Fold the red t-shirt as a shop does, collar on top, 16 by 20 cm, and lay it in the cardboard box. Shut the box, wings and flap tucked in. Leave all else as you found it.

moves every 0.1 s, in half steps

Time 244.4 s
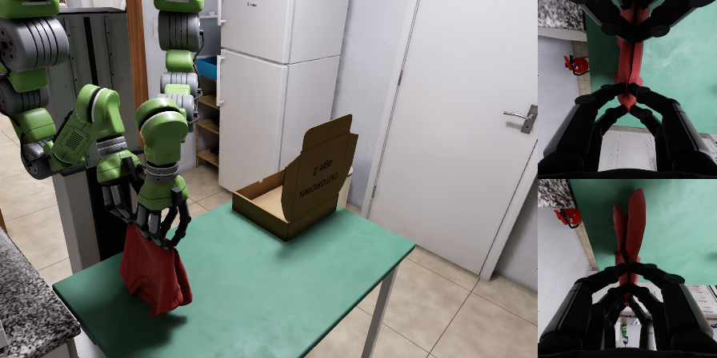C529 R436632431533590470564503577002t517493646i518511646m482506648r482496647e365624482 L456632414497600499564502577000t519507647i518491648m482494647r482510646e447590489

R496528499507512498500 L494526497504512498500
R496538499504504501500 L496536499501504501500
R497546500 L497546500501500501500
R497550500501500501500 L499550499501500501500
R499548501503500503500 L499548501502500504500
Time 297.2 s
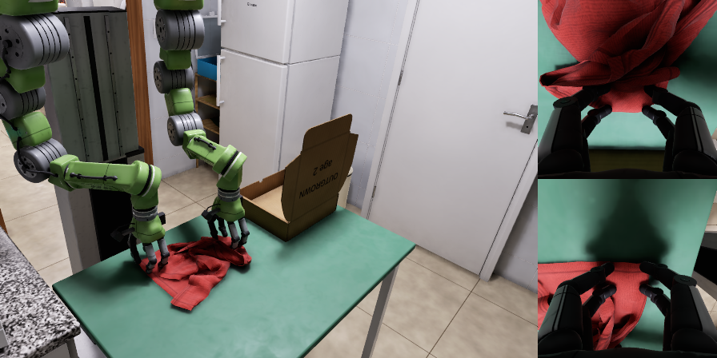C529 R433684456499600500427500568034t518475646i518525646m482526647r482475646e361626481 L483681481500600500427500568046t519531647i518469647m482469647r482531647e442624546

L503488506
Rr500497501 L503492508501498501500
Rt500499500i500502501 L502500510
L500508508
L502514507
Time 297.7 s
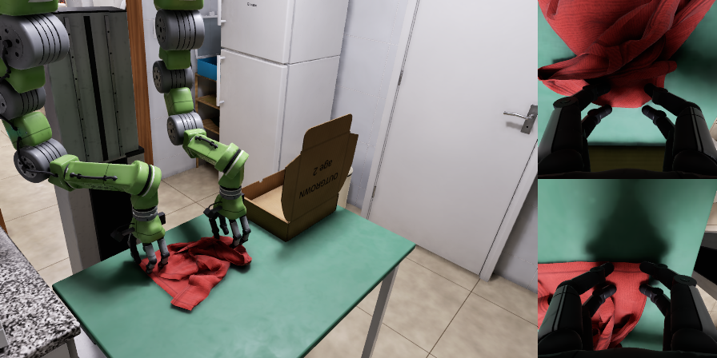C529 R433684456500600500426500568035t518474646i518525647m482526647r482475647e361626481 L484681483500600501426499567046t519531647i518469647m482469647r482531647e442624546

L502516507
L500514506
Rr500497501
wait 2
Rt501500500i500503501
hold
Rt500501501r500496501 Li500501500
L500502500
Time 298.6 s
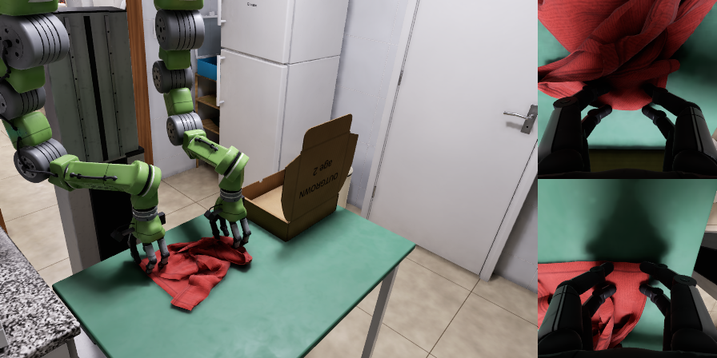C529 R433684456500600500426500568035t519474647i518525647m482526647r482475647e361626481 L484683484500600501426499567046t519531647i518469647m482469647r482531647e441624547

L500504500
R497504500m500501500
hold
R499506501 L499504501
Rt500500499r500498501
hold
hold
Rr500499500 L499504501
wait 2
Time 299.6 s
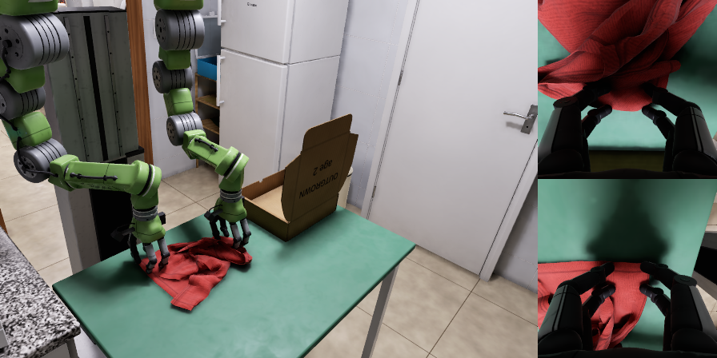C529 R433684456500600500426500568035t518475646i518526647m482526647r482474647e361626481 L484684483500600500426500567045t519531647i518469646m482469647r482531647e441624547

Li500499500
Ri500502500
L499504501
hold
Ri500501501r500500501
Rt500504500i500496500m500496500r500504500 Lt500495500i500503501m500504500r500496500
Rm500495500r500505500 Lt500494500i500504501m500505500r500495500
R497506500t500505500i500495500r500505500 L499504501t500494500
R497506500t500505500i500495500m500495500r500505500 Lt500494499i500505500m500505500r500495500
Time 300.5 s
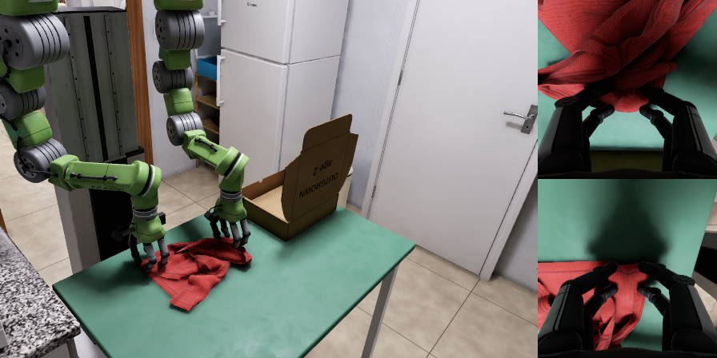C529 R433684456500600500427500568027t518479646i518522646m482522646r482478646e361626481 L484684483500600500426500567037t519525647i518471646m482473647r482526647e441624547

Rm500495500r500505500 Lt500494499i500505500m500505500r500495500
Rt500504500i500496500r500505500 Lt500494500m500505500r500495500
Rt500504500i500496500m500496500r500504500 Li500504500m500505500r500495500
Rt500504500m500496500r500504500 L500506503t500496500i500504500m500505500r500495500
Rt500504500i500496500m500496500r500504500 Lt500495500m500505500r500495500
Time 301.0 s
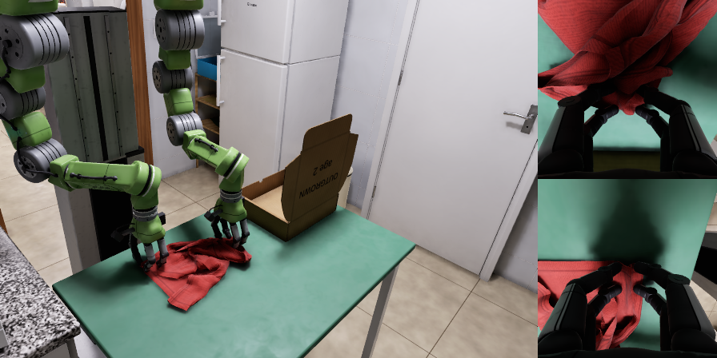C529 R433684456500600500427500568015t518486646i518516646m482516646r482484646e361626481 L485684483500600500426500567025t519517647i518476646m482480647r482519647e441624547

Rt500504500m500496500r500504500 Lt500495500i500504501m500505500r500495500
R497506500t500504501i500497501m500496501r500504501 L497504503t500495500m500505500r500495500
Rt500504501i500497501m500496501r500504501 Lt500495500i500503501m500505500r500495500
Rt500504500i500497500m500496500r500504500 Lt500495500i500504501m500505500r500495500
Rt500506500i500495500m500495500r500505500 Lt500494500i500505500m500505500r500495500
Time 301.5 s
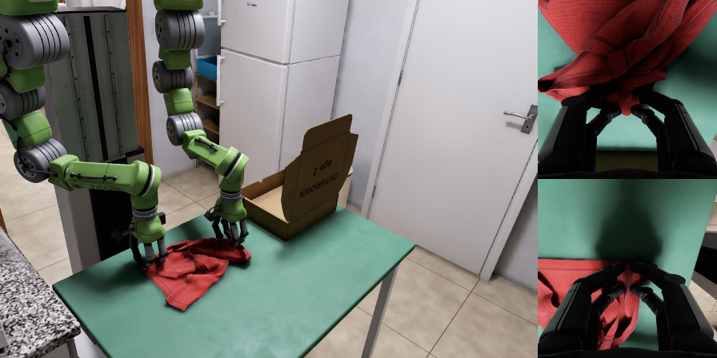C529 R433684456500600500427500568005t518491647i518512646m482510647r482489647e361626481 L484684483500600500426500567015t519510647i518479647m482487647r482513647e441624547

Rt500506500i500495500m500495500r500505500 Lt500494500m500505500r500495500
Rt500505500m500495500r500505500 Lt500494499i500505500m500505500r500495500
Rt500501500i500494500m500494500r500506500 L499504501t500493499i500505500m500506500r500494500
R496508502t500501499i500499499m500495499r500507499 Lt500493499i500500501m500506499r500494499
R496506502t500508496i500491496m500490495r500510495 Li500499500m500507499r500492499
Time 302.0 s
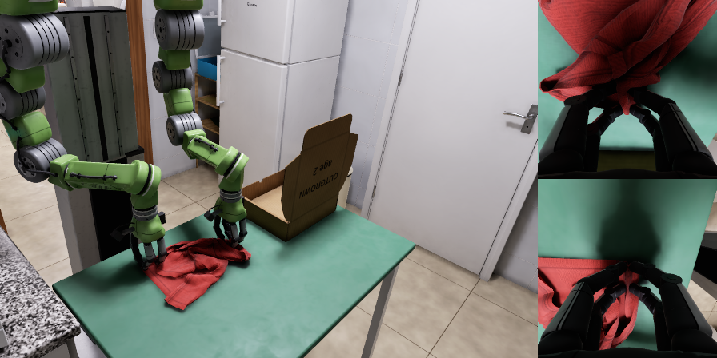C529 R433684456500600500427500568002t518493648i518511648m482509648r482491648e361626481 L484684483500600500426500567007t519504647i518481647m482490648r482510648e441624547

Rt500515493i500482491m500481490r500518490 L500504503m500506499r500492499
Rt500520490i500475487m500474485r500526485 Lt500496498i500505499m500507497r500493497
Lt500490495i500515496m500516492r500484492
R497506500 L499504501t500485492i500523491m500525487r500476486
L499502501t500483490i500525489m500527485r500473484
Lt500484491r500473485
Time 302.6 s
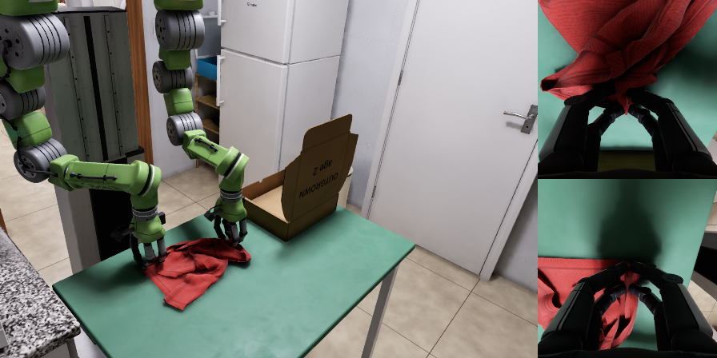C529 R433684456500600500426500568000t518495647i518511647m482508647r482491647e361626481 L484684483500600500426500567002t519501646i518482646m482491647r482508648e441624547

L499504501i500524490
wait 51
R497502500 L499496501
R499496499500500500500 L499490501500500500500
R500488497 L500484500499500499500
R501484496499500499500 L499480499
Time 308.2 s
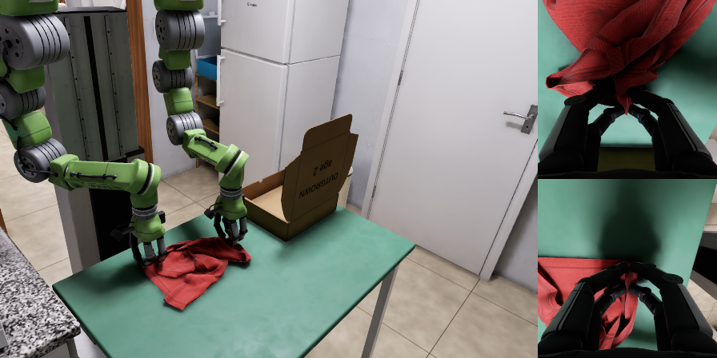C529 R433682456500600500427500568000t518495647i518511647m482508647r482491647e361626481 L485681483500600500426500567002t519501646i518482646m482491647r482508648e441624547

R501482496 L499478499500500497500
R501480496499500499500 L500476500
R501476496499500499500 L500474500499502499500
R503476494499500499500 L499472499
R503476494499500499500 L499472499499500499500
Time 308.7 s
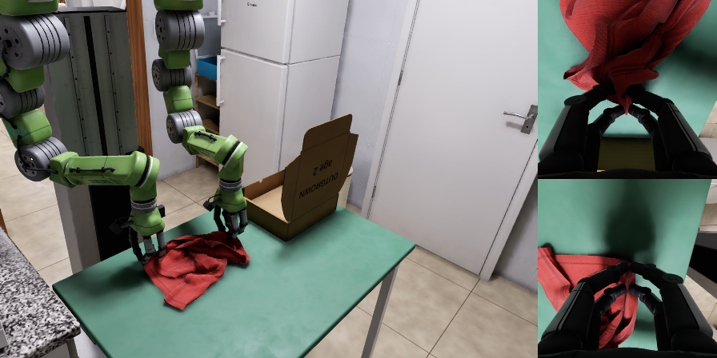C529 R434677454501600499427502568000t518495647i518511647m482508647r482491647e362625481 L485675483502600499427502568002t519501646i518482646m482491647r482508648e441622547

R502476491497500497500 L499468499498500496500
R502474491496500496500 L497466497497500494500
R502472489495500493500 L497464497495500493500
R502470486494500492500 L497462497493500490500
R502470483491500492500 L497462497494500489500
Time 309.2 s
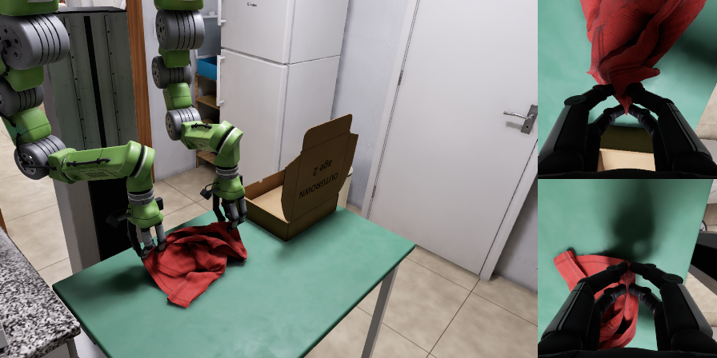C529 R435670451507600494427509568000t518495647i518511647m482508647r482491647e361624482 L484665482508600494427510568002t519501646i518482646m482491648r482508648e440621549

R502468480491500492500 L497460494494500489500
R503468479491500492500 L498458493494500489500
R503466476491500492500 L498456493492500488500
R503466473491500492500 L497454492492500488500
R503466473491500489500 L497452492492500488500
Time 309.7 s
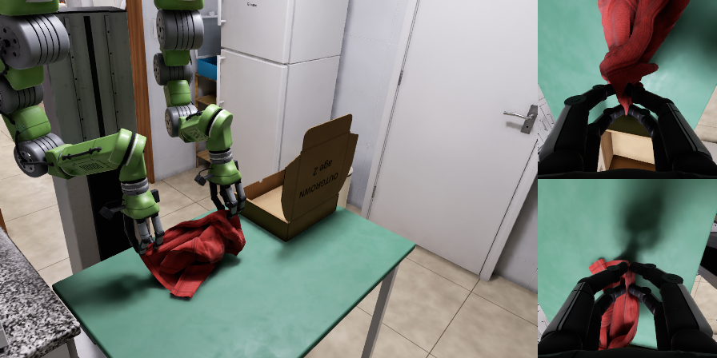C529 R437662444514598487428519567000t518495647i518511647m482508647r482491647e361623482 L484655480518598489429521567002t519500646i518482646m482491648r482508648e439619551

R503464473491500489500 L498452490492500488500
R503462473490500490500 L500452492492500488500
R505462472490500490500 L500450492492500488500e500498500
R505462474490500490500 L500450492492500488500e500500500
R505460477490500490500 L500452492492500488500e500498500
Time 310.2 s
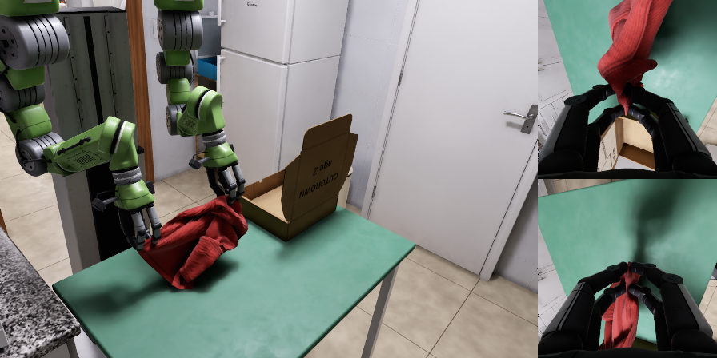C529 R438652437523595479430531564000t518495647i518511647m482508647r482491647e361622483 L485642477529594482432534565002t519500646i518482646m482491648r482508648e439618551

R505458480490500490500 L500452492492500488500e500496497
R505458483491500492500 L498452493492500488500e503498494
R505458483493500490500 L501450493492500488500
R504458481493500490500 L501452493492500488500
R505458483491500492500 L501452493492500488500
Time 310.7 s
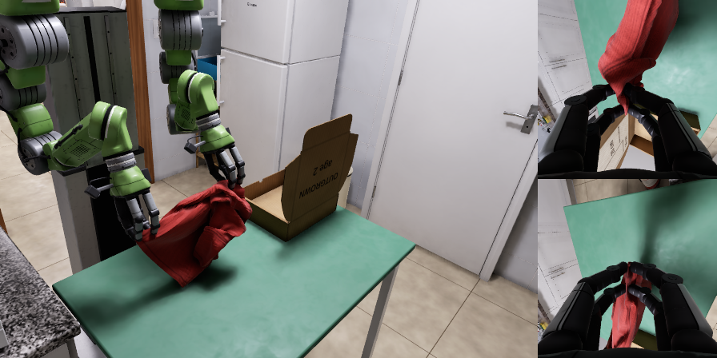C529 R440639431531591471433542561000t518495647i518511647m482508647r482491647e363621483 L485628474540588475437547562002t519500646i518482646m482491648r482508648e439617550

R504458484491500492500 L501452493492500488500
R504456484490500490500 L502452491491500489500
R505456483490500490500 L502452491493500490500
R504456484493500490500 L501452493494500489500
R504456484493500490500r500526486 L501452493492500488500
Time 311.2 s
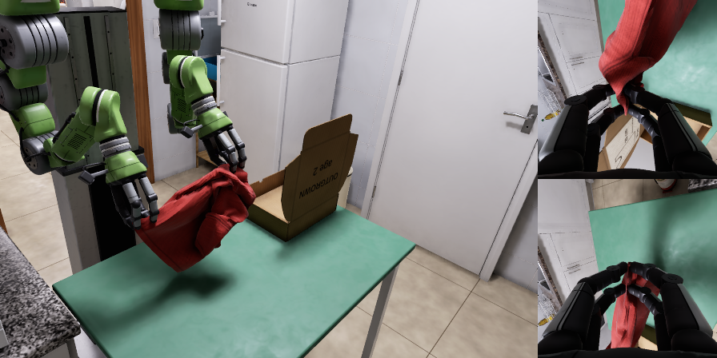C529 R442628426539585465437552557000t518495647i518511647m482508647r482491647e365620482 L486615471549582469442557559002t519500646i518482646m482491648r482508647e440615547

R505458486491502492500 L502452491492500488500
R505458486491502492500 L502454491492500488500
R504456487491500492500 L503456494494498489500
R504456487491500492500 L503456494493500490500e503498479
R502458489491500492500 L503458494493500490500e502498477
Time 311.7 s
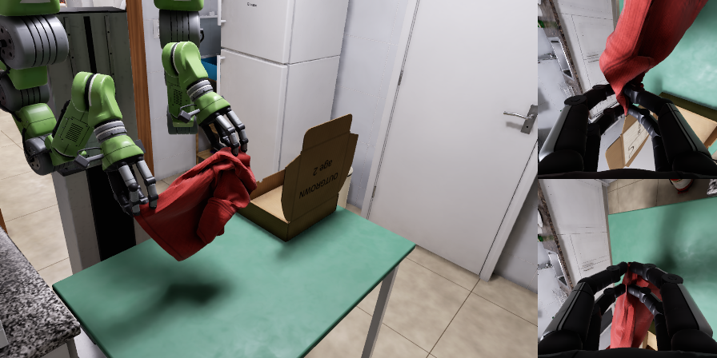C529 R443616422545579458442561554000t518495647i518511647m482508647r482491647e369619480 L487603469557574464448566554002t519500646i518482647m482491648r482507647e441614542

R504460490494500492500m500475487 L503460494494500489500e501498479
R504460490494500492500 L503458494494500489500e501494479
R504460490493500493500 L503460494493500490500e501494479
R502460491493500493500 L503462494493500490500e499496480
R502462491493500493500 L503464494495500490500e499494480
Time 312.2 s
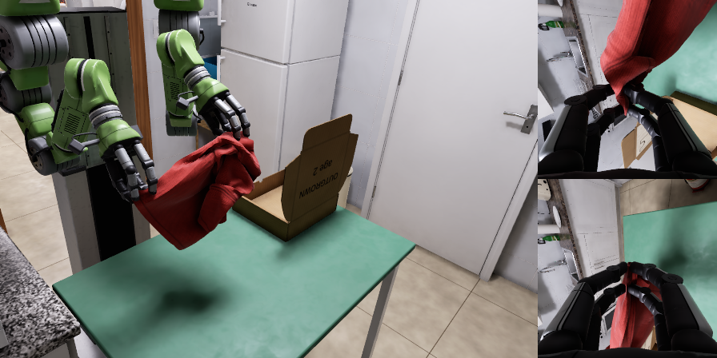C529 R445606419550573454446568550000t518495647i518511647m482508647r482491647e372618477 L488592467563567460454573550002t519500646i518482647m482491648r482507647e441613537

R503464494493500493500 L503464494495500490500e499494480
R503466494494500495500 L504466496494500492500e499496480
R503468494495500493500 L503468497494500492500e501496482
R503468494495500493500 L503468497494500492500e499496483
R501470496494500495500 L503470497495500493500e499494483
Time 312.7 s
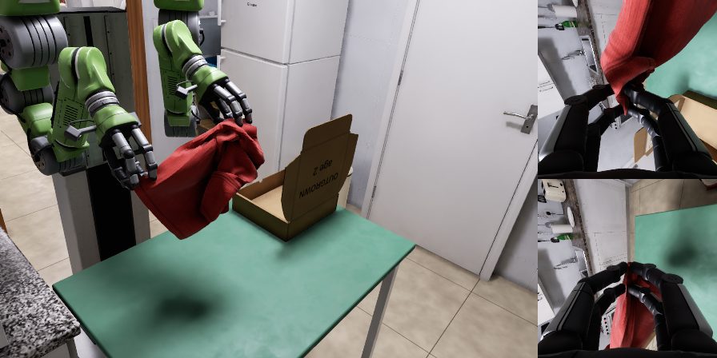C529 R446597417554568451450573546000t518495647i518511647m482508647r482491647e375616475 L490584465568560457460579547002t519500646i518481647m482491648r482507647e442612532

R500470497494500495500 L503474497495500493500e499494483
R501472499494500495500 L501476499495500493500e499496486
R501476499496500496500 L501478499e501498484
R500486500 L500486500497500497500
hold
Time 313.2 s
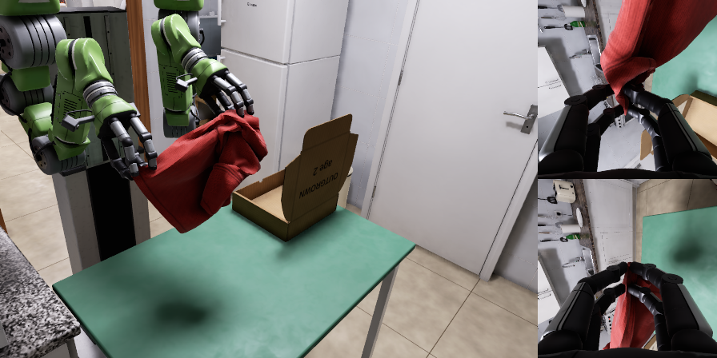C529 R447592416556565448452576544000t518495647i518511647m482507647r482491648e377615474 L490579464570556456463581545002t519500646i518481647m482491648r482507647e442611528

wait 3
L499498504
R499498504
L499498504
hold
hold
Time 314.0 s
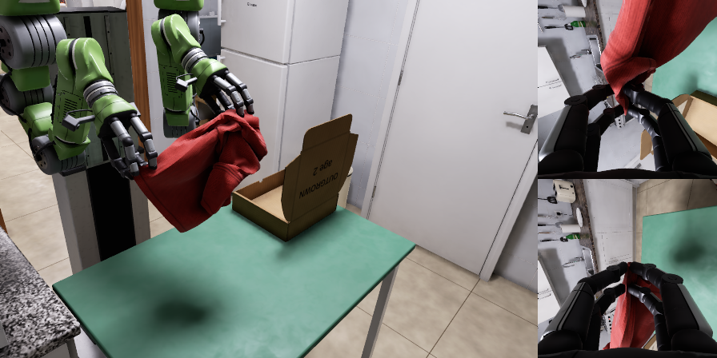C529 R447592416556565448452576544000t518495647i518511647m482507647r482491648e377615474 L490579464570556456463581545002t519500646i518481647m482491648r482507647e442611528

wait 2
Lt500489493i500521492m500523488r500479489
Lt500505499i500495500m500508497r500494497
hold
Lt500505499
Lt500506500i500494500
Lt500507500i500494500r500492497
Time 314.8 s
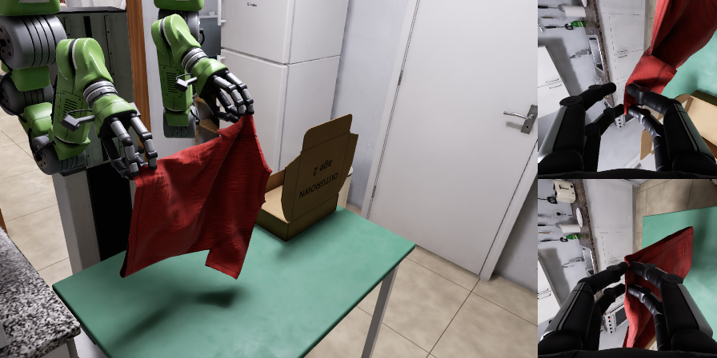C529 R447592416556565448452576544000t518495647i518511647m482507647r482491648e377615474 L490579464570556456463581545015t519507645i518476647m482491648r482509647e442611528

Lt500508501i500494500
Lt500509501i500494500
Lt500510502
Lt500510501
Lt500510501
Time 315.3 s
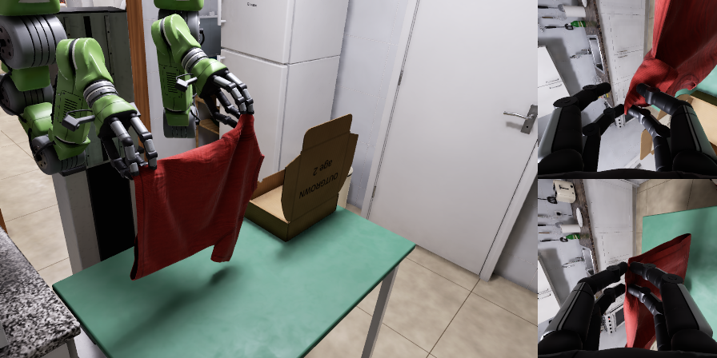C529 R447592416556565448452576544000t518495647i518511647m482507647r482491648e377615474 L490579464570556456463581545036t519521646i518469647m482491648r482508647e442611528

Lt500510501
Lt500509500
hold
hold
hold
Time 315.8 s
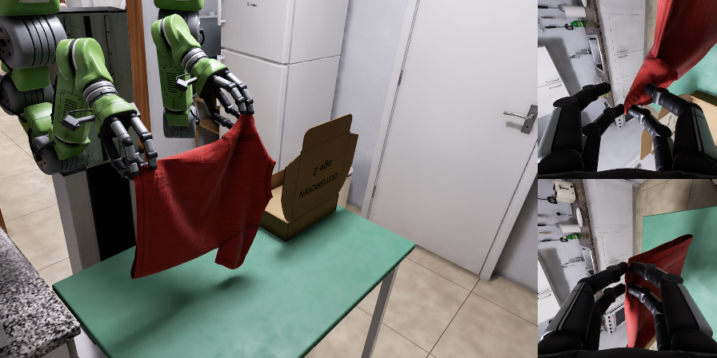C529 R447592416556565448452576544000t518495647i518511647m482507647r482491648e377615474 L490579464570556456463581545047t519531647i518469647m482491648r482508647e442611528

hold
hold
hold
hold
hold
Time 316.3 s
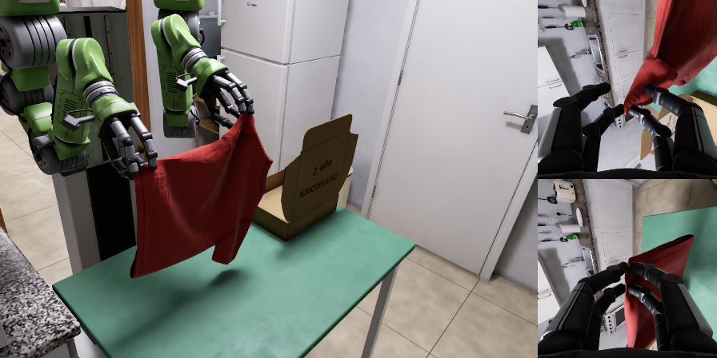C529 R447592416556565448452576544000t518495647i518511647m482507647r482491648e377615474 L490579464570556456463581545047t519531646i518469647m482491648r482508647e442611528

hold
hold
hold
hold
B499500500
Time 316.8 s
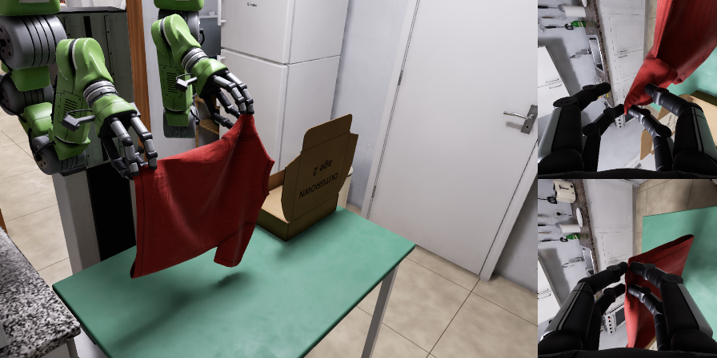C529 R447592416556565448452576544000t518495647i518511647m482507647r482491648e377615474 L490579464570556456463581545047t519531646i518469647m482491648r482508647e442611528

B492500500
B482500500
B470500500
B459500500
B450500500
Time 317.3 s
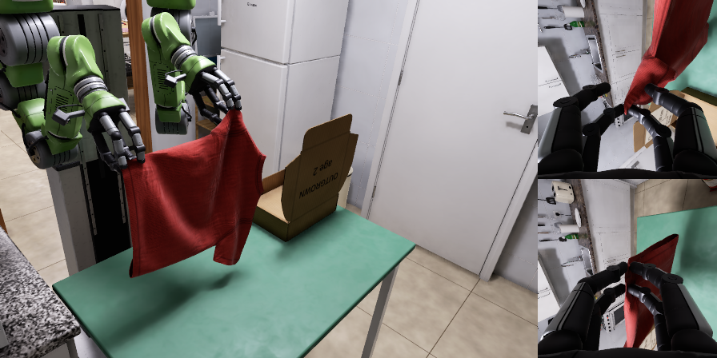C529 R437592425556565448452576544000t518495647i518511647m482507647r482491648e368615482 L480579473570556456463581545047t519531646i518469647m482491648r482508647e433611536

B443500500
B439500499
B437500499
B437500500
B438500500
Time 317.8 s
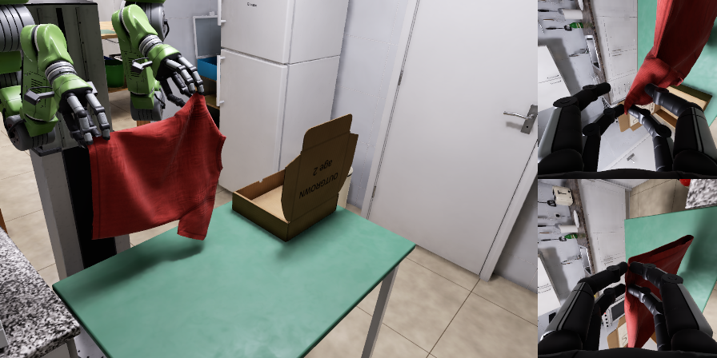C529 R414591446556565448452576544000t518495647i518511647m482507647r482491648e345615503 L458579494570556456463581545047t519531646i518469647m482491648r482508647e409611558

B443500500
B449500500
B457500500
B467500500
B479500500
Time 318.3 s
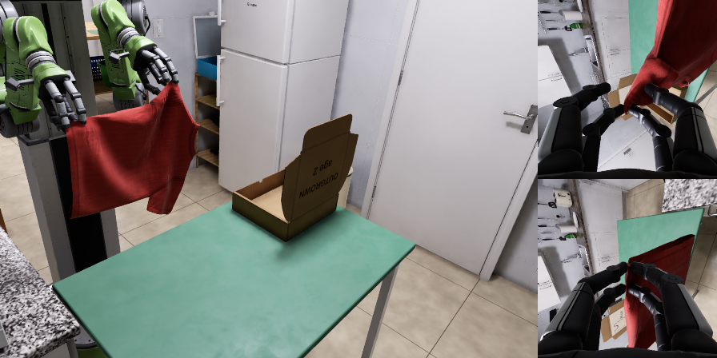C529 R394591464556564448453577543000t518495647i518511647m482507647r482491648e326615521 L438578512570556455464582545047t519531646i518469647m482491648r482508647e391611575

B490500500
hold
hold
hold
hold
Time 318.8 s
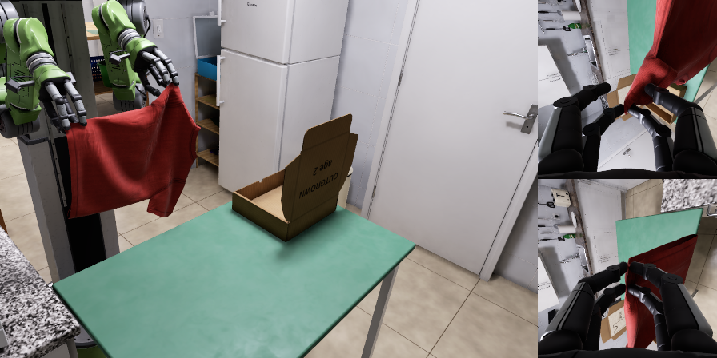C529 R394592464556565448452576544000t518495647i518511647m482507647r482491648e324615522 L438579512570556456463581545047t519531646i518469647m482491648r482508647e389611577

hold
hold
hold
hold
hold
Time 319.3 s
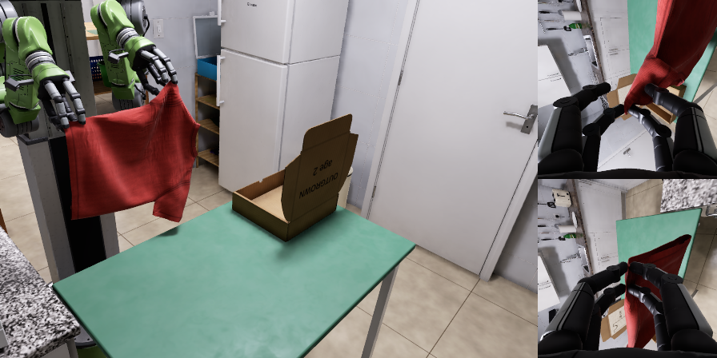C529 R393591465556565448452576544000t518495647i518511647m482507647r482491648e324615522 L437578513570556455463581545047t519531646i518469647m482491648r482508647e389611577

hold
hold
hold
hold
hold
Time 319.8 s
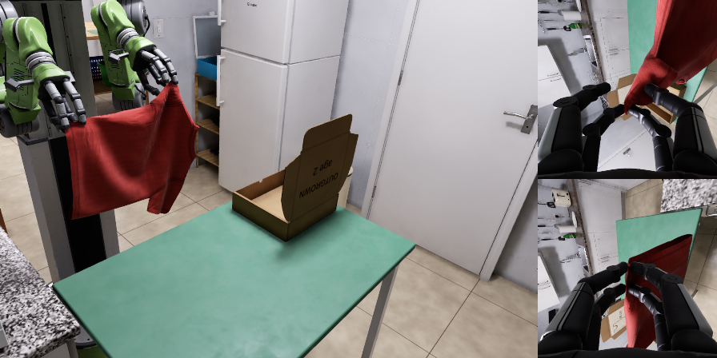C529 R393592465556565448452576544000t518495647i518511647m482507647r482491648e324615522 L437579512570556456463581545047t519531646i518469647m482491648r482508647e389611577

hold
hold
hold
hold
hold
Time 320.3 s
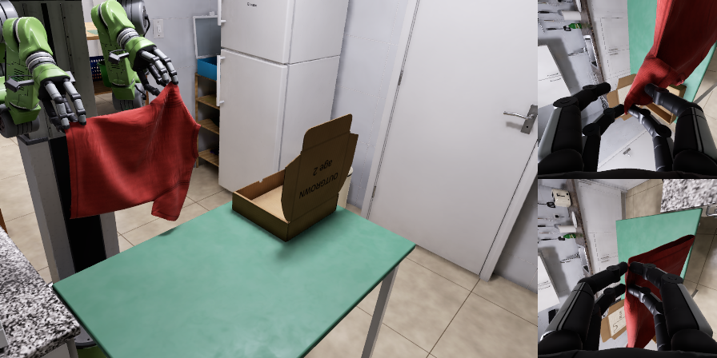C529 R394592464556565448452576544000t518495647i518511647m482507647r482491648e324615522 L437579512570556456463581545047t519531646i518469647m482491648r482508647e389611577

hold
hold
hold
hold
hold
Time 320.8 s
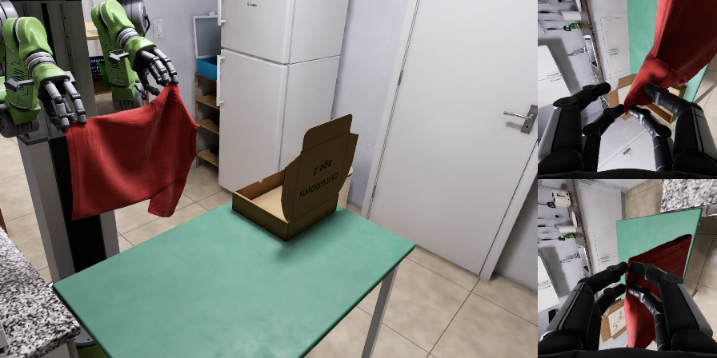C529 R394592464556565448452576544000t518495647i518511647m482507647r482491648e324615522 L437579512570556456463581545047t519531646i518469647m482491648r482508647e389611577

hold
hold
hold
hold
hold
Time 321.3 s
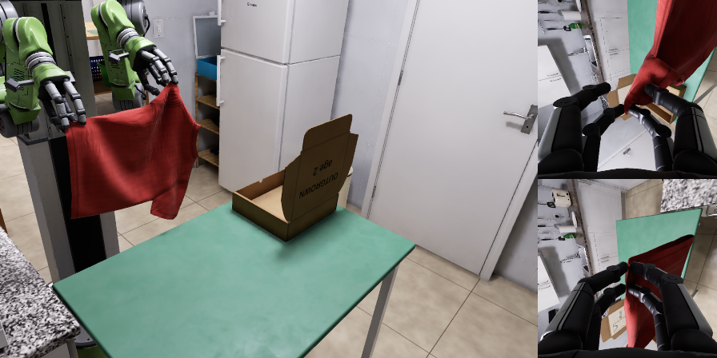C529 R394592464556565448452576544000t518495647i518511647m482507647r482491648e324615522 L437579512570556456463581545047t519531646i518469647m482491648r482508647e389611577

hold
hold
hold
hold
hold
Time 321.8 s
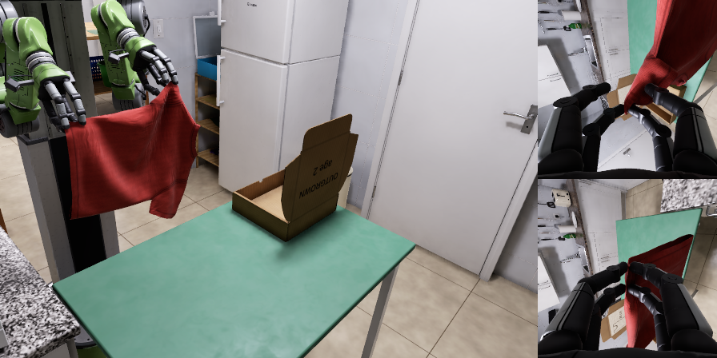C529 R394592464556565448452576544000t518495647i518511647m482507647r482491648e324615522 L437579512570556456463581545047t519531646i518469647m482491648r482508647e389611577

hold
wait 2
R493500505 L495502506
R488504508501500501500 L489504509500500503500
R483506509 L486504512
R482506511501500501500 L485506513503500503500
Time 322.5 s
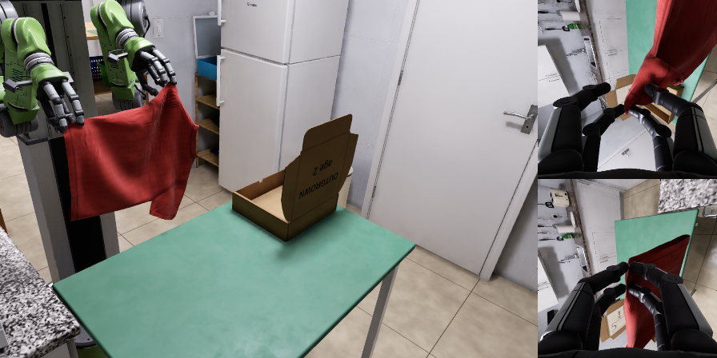C529 R392592465556565449452576544000t518495647i518511647m482507647r482491648e323615523 L436579513569557456462581545047t519531646i518469647m482491648r482508647e388611578

R481508509503500503500 L485508513503500503500
R481508509503500503500 L485508513502500504500
R482508508503500503500 L485510513
R482512508 L486510512502500504500
R485512508502500504500 L488512510502500504500
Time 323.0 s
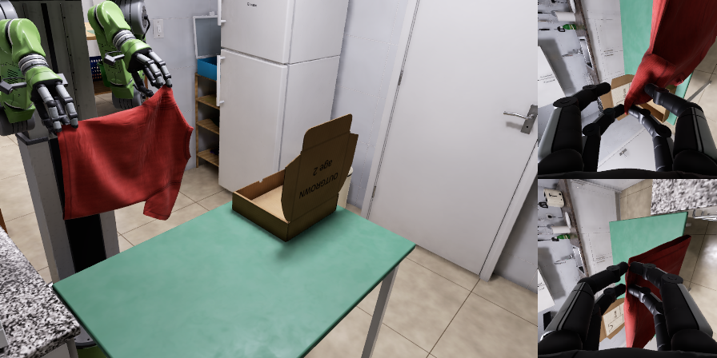C529 R387595467554568450450574546000t518495647i518511647m482507647r482491648e319616526 L432582516567560457460579547047t519531646i518469647m482491648r482508647e387611582

R486514506 L488512510502500504500
R487516505503500503500 L489516509502500504500
R489516503503500503500 L493516507502500504500
R493518499504500504500 L497518503503500506500
R494522497504500504500 L499520501502500507500
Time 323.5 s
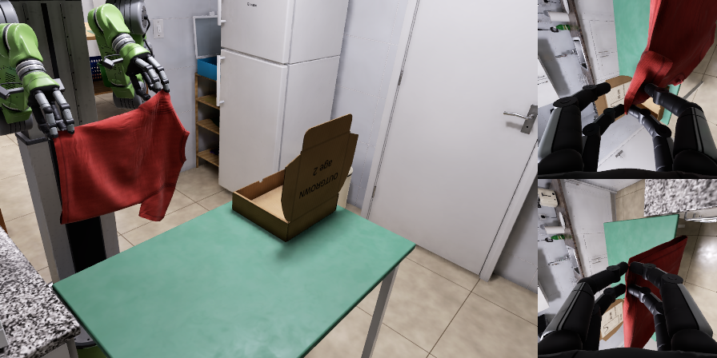C529 R384599468553570452448571547000t518495647i518511647m482508647r482491648e316617528 L430586518565563457457577548047t519531646i518469647m482491648r482509647e387612586

R496524496504500504500 L499524501502500507500
R497526497503500506500 L499526501503500506500
R497528497503500506500 L499528499503502506500
R496532499504500504500 L500530500503502506500
R494534497506500505500 L499532501503500506500
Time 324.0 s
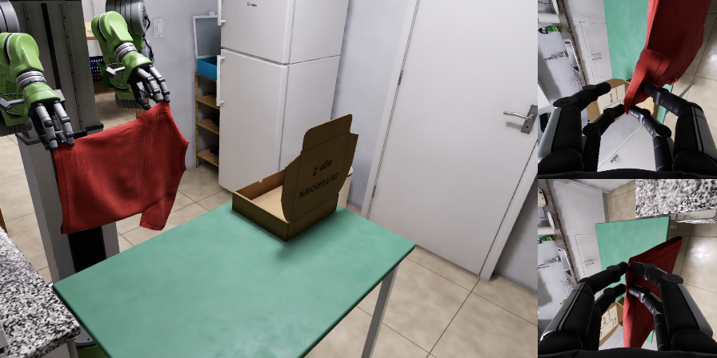C529 R383607467549575455445567550000t518495647i518511647m482508647r482491647e315618530 L430594518561568459453573550047t519531646i518469647m482491648r482509647e387613589

R497536497506500505500 L499534501503500506500
R497536497505500507500 L499536501503500506500
R497540497505500507500 L500538500502500507500
R497540497504500504500e496502504 L500538500502502507500e500514511
R497542497504500504500 L499538501503502506500
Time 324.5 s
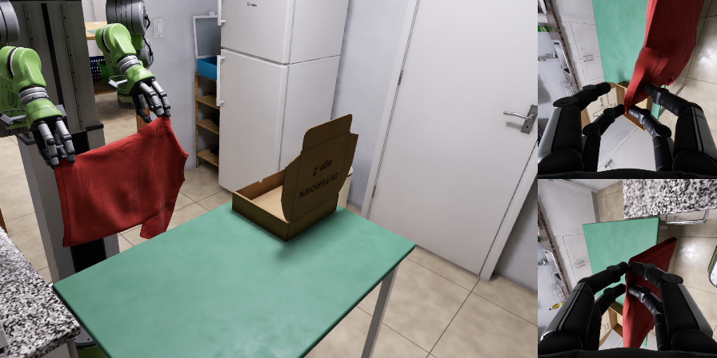C529 R382618466545579459441561554000t518495647i518511647m482508647r482491647e314620531 L430604517557572460449568552047t519531646i518469647m482491648r482509647e387616593

R496540499506500505500 L499538501505500507500
R496538499505500507500 L499540501505500507500
R497540497503500506500 L500540500502500507500
R499540499504500504500 L500538500500500506500
R499540499504500504500 L501536499500502506500
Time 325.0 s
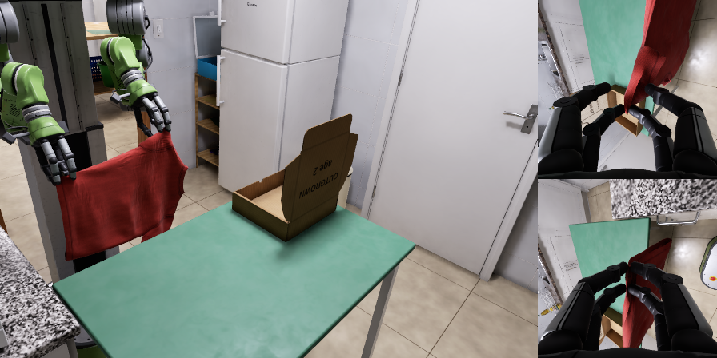C529 R382629465541583463439555556000t518495647i518511647m482508647r482491647e312622533 L430615517552577462445564554047t519531646i518469647m482491648r482509647e387618597

R499524499 L501524499
R500508500
hold
L499500501
L499500501
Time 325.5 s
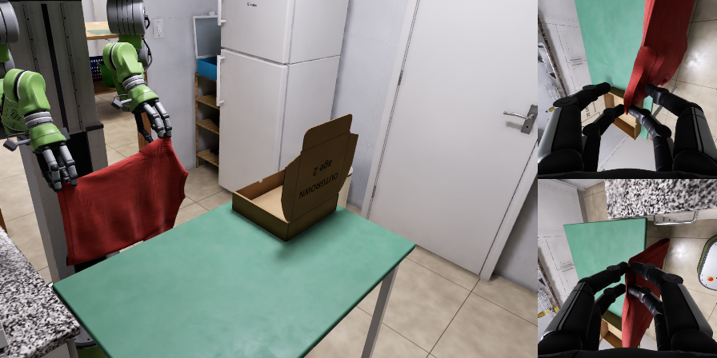C529 R382633465540584463438554557000t518495647i518511647m482508647r482491647e312622533 L430618517551577462445563554047t519531646i518469647m482491648r482509647e386619598

hold
hold
hold
hold
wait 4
R499500501
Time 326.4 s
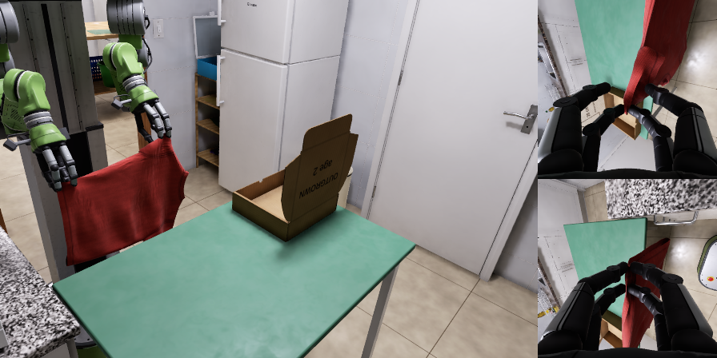C529 R382633465540584463438554557000t518495647i518511647m482508647r482491647e312622533 L430618517551577462445563554047t519531646i518469647m482491648r482509647e386619598

R499506501 L499504501
R500512500501500501500 L500510500501500501500
R500514500 L500514500500500503500
R501514501501500501500 L499516499500500503500
R503516500501500501500 L499516499500500503500
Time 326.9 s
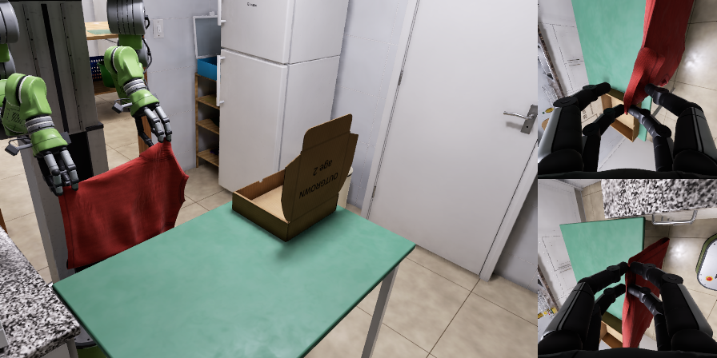C529 R382636465539585465437553557000t518495647i518511647m482508647r482491647e312623534 L430622516549578462443562555047t519531646i518469647m482491648r482509647e386620599

R503520500502500504500 L501516499
R501522499 L503518497500502503500
R501520499503500503500 L501520496
R503520500 L501520496500500503500
R503522500503500503500 L501520496500500503500
